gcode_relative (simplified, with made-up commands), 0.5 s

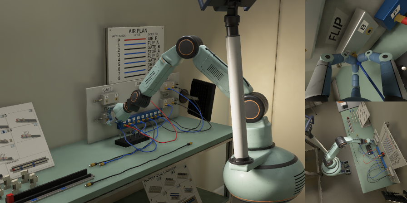R 685 154 115, 82 3 -57, -56 -3 -82, 6, tips 0 -8 127, 12 5 132, -12 4 132. Base. Camera -790 1548 659, 63 -74 -21, -76 -65 1

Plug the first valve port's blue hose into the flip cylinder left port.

G91 G1 X16.1 Y-0.3 Z-0.1 A0.0 B0.0 C0.0 S0.0
M100 (middle) 1.0 -0.7 -1.1
M100 (base) -0.4 0.0 0.0
